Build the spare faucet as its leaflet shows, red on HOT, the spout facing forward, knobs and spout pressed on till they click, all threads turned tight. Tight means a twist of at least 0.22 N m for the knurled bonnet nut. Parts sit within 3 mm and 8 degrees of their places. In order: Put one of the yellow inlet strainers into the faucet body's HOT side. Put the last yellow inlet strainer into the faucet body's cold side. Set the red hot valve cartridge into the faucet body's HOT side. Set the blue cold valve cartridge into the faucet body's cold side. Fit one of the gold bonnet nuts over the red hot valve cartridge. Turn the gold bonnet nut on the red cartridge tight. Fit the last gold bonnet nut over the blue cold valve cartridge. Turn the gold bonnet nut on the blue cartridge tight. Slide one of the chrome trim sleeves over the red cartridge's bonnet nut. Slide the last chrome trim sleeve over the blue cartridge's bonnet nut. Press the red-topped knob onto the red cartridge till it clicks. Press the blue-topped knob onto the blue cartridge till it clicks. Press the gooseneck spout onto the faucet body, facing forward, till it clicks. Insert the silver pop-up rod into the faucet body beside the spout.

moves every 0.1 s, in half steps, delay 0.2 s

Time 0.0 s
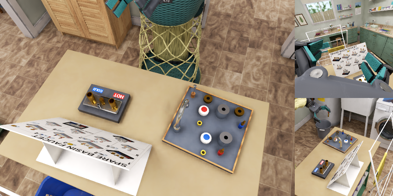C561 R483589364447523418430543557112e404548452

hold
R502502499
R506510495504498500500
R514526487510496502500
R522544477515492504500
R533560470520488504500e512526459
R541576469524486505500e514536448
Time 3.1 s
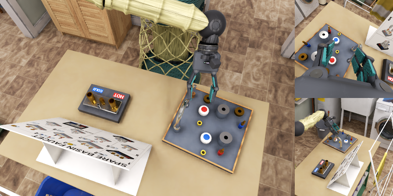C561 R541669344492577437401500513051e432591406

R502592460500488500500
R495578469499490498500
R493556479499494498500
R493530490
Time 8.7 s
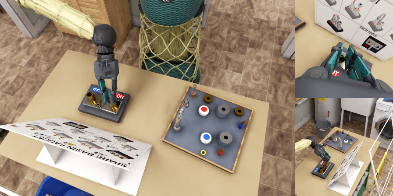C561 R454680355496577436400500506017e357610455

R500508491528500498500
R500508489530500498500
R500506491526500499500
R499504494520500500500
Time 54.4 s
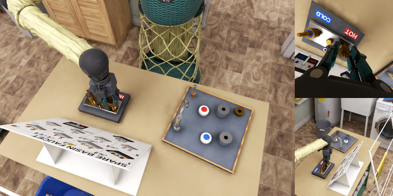C561 R454685356501600501599500489033e366624438

R503502501498584501500
R503502501500598500500e502496499
R502502499500600500500
R502502499500602500500
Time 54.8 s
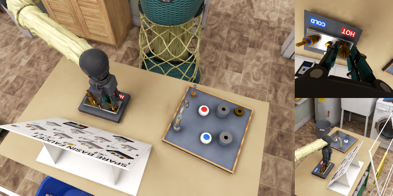C561 R454685356500600500587500451033e366623438

R502502499500602500500
R502502499500600500500e502496499
R502502499500600500500
R502502499500600500500
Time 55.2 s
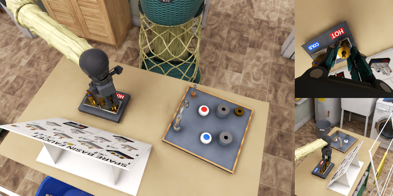C561 R454685356500600501528501404033e366621439

R502502499500602500500
R502502499500600500500e502494499
R502502499500600500500
R502502499500600500500
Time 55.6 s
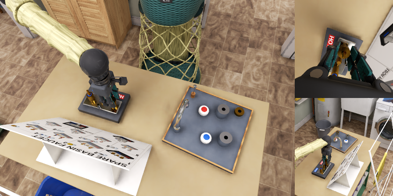C561 R454685356500600501454501411033e367618439

R502502499500600500500
R502502499500600500500e501492502
R502502499500600500500
R502502499500600500500
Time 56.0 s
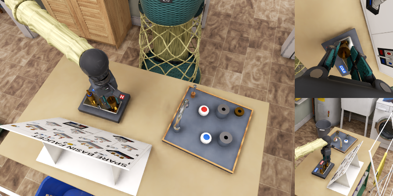C561 R454685356500600501405501468033e367616439

R502502499498600501500e504492498
R502502499500602500500
R502502499500600500500
R502502499500600500500
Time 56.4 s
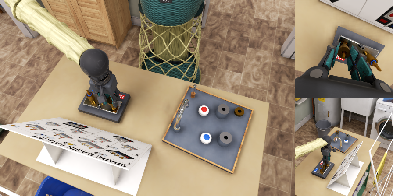C561 R454685356500600501410500543033e368613439

R502502499500600500500e503488501
R502502499500600500500
R500502500500592500500
R500502500500558500500
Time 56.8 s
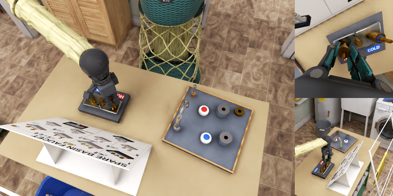C561 R454685356500600501464499593033e368610439

R502502499500520500500
hold
hold
R502502499500500500511
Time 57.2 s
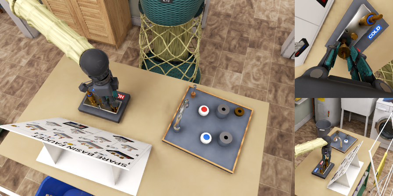C561 R454685356500600501499499600033e369608439

hold
hold
R500498500
R500498500500492500500
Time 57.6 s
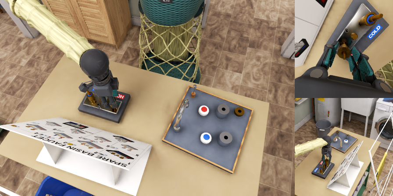C561 R454686356500600501499499600044e369608439

R500498500500456500500e497512499
R501500502500420500500
R501500502500404500500
R502498499500400500500e497518497
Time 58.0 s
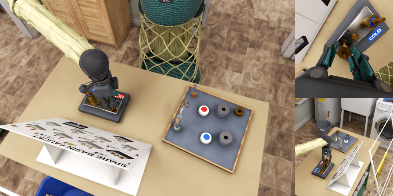C561 R454686356500600501477499597044e368610439

R502498499500400500500
R500502500500400500500
R500500500500400500500e496516500
R501500502500400500500
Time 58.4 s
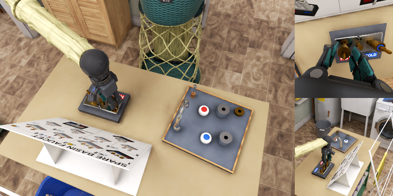C561 R454685356500600501416500554044e368613439

R500500500500398500500
R500498500500400500500
R500498500500402500500e497514499
R502500499500400500500
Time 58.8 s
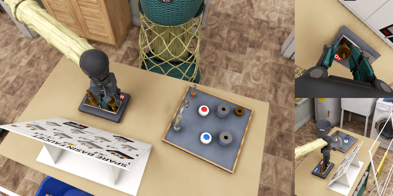C561 R454685356500600501402500481044e367615439

R502502499500400500500
R501500502500400500500e499514498
R501498502500398500500
R500498500500400500500
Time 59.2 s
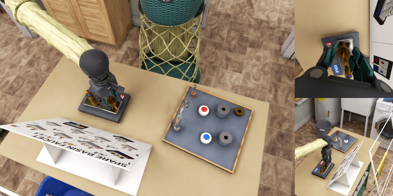C561 R454686356500600501443501418044e367618439

R502500499500400500500e499512498
R503500501500400500500
R501500502500400500500
R500498500500400500500e499512498
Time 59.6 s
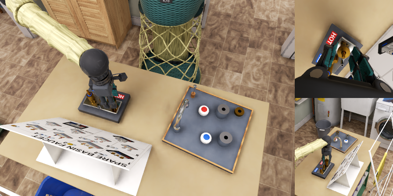C561 R454685356500600501516501401044e366621439

R502500499501400502500
R502500499501400502500
R503500501500400500500e499514498
R501500502502400499500
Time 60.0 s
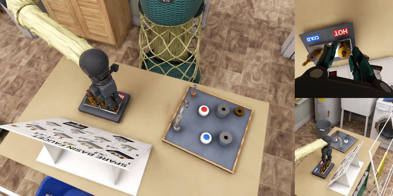C561 R454685356500600501580501440044e366622438

R498500501502400499500
R500498500500400500500
R503498501500402500500e501510497
R503500501500430500500
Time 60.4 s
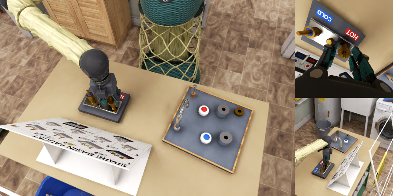C561 R454685356500600501599500512044e366624438

R502502499500472500500
R500500500
R500498500500500500486
hold
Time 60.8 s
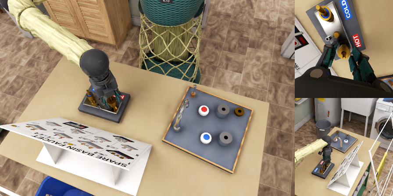C561 R454685356500600501586499551044e366626438

hold
hold
R500500500500502500500
R500500500500532500500
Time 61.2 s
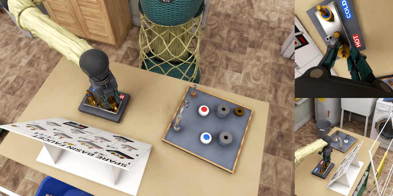C561 R454685356500600501586499551033e366626438

R500500500500572500500
R500500500498594501500e502496499
R500500500498598501500
R500500500500600500500
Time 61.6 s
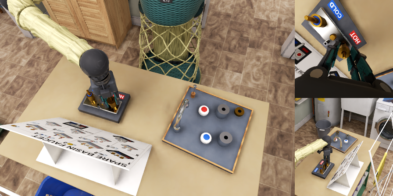C561 R454685356500600501600500508033e366625438

R500500500500602500500
R500500500500602500500e502494499
R500500500500600500500
R500500500500600500500
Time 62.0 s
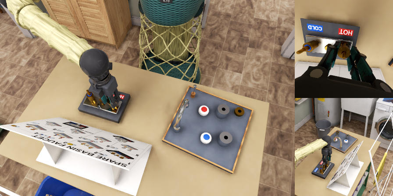C561 R454685356500600501577500436033e366623438

R502500499500600500500e504490498
R502500499500600500500
R500500500500600500500e504492498
R500500500501600502500
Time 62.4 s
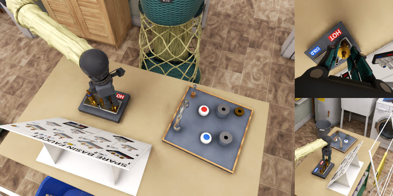C561 R454685356501600501511501401033e366620439

R500500500500600500500
R500500500500600500500e502496499
R502500499500600500500
R502500499498600501500
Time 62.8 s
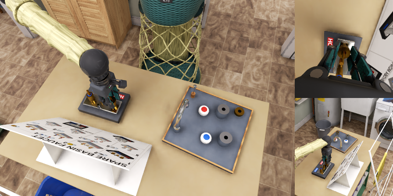C561 R454685356500600501439501421033e367618439

R502500499498600501500
R500500500500600500500e501490502
R500500500500600500500
R500500500500600500500
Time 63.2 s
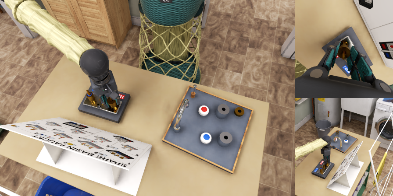C561 R454685356500600501401501485033e367616439

R502500499500600500500e505490498
R502500499500602500500
R502500499500602500500
R502500499500600500500e503486501
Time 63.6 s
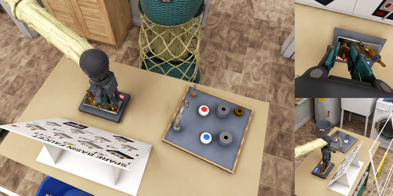C561 R454686356500600501418500557033e368613439

R502500499500598500500
R502500499500600500500
R502500499500582500511e503490501
R502500499500542500500
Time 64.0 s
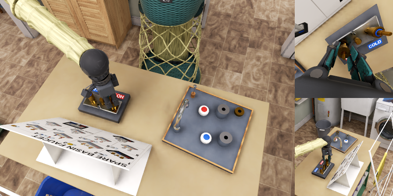C561 R454686356500600501481499598033e369609439

hold
hold
hold
hold
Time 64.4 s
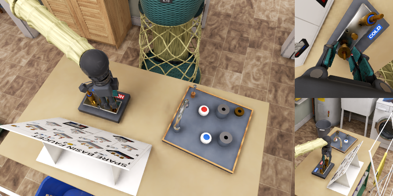C561 R454686356500600501499499600044e369609439

R501500502500458500500
R501500502500414500500e496514500
R500500500500400500500
R500500500500400500500e498518496
R500500500500400500500
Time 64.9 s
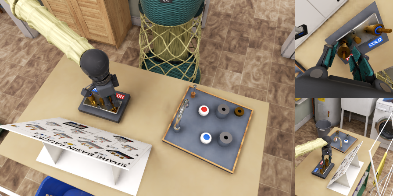C561 R454686356501600501450500587044e368611439

R500500500500400500500
R500498500500400500500e497512499
R503500501500400500500
R500500500500400500500e497514499
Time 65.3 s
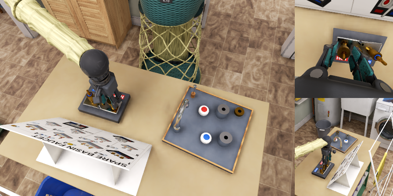C561 R454686356500600501404500528044e368614439

R500498500500400500500
R500500500500400500500e497514499
R502500499500400500500
R502500499500400500500e497514499
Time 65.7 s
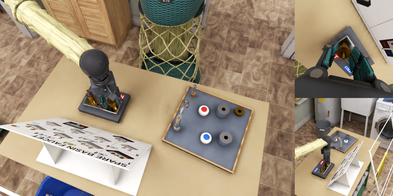C561 R454686356500600501412501453044e367617439

R501500502500400500500
R501500502500402500500
R502498499500400500500e499512498
R502498499500400500500
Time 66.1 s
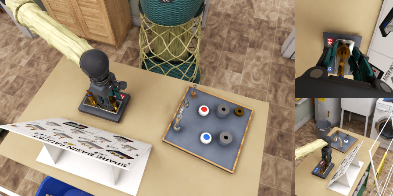C561 R454686356500600501468501405044e366619439

R500502500500400500500
R501500502500400500500e499512498
R503498501500400500500
R502500499500400500500
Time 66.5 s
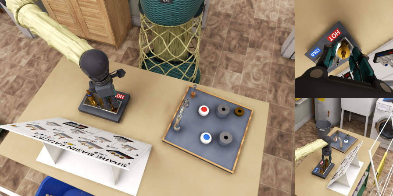C561 R454686356500600501543500410044e366622439

R500500500501400502500e499512498
R500500500501400502500
R502500499500400500500
R503500501500400500500e498508501
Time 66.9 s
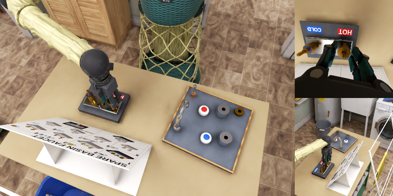C561 R454686356500600501594500465044e366624438

R501498502500400500500
R500500500500402500500
R500498500500430500500e501510497
R500500500500470500500
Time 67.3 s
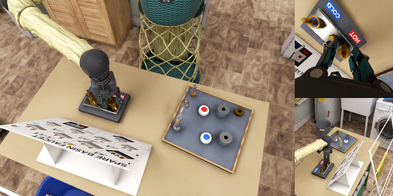C561 R454686356500600500592500539044e366625438

R500500500
R502500499500500500486
hold
hold
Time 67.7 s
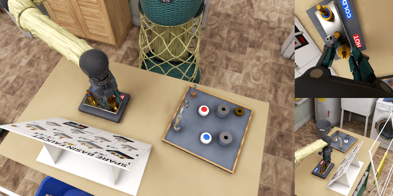C561 R454686356500600501586499551042e366626438

hold
R501500502500502500500
R501500502500532500500
R501500502500572500500
R501500502501594502500
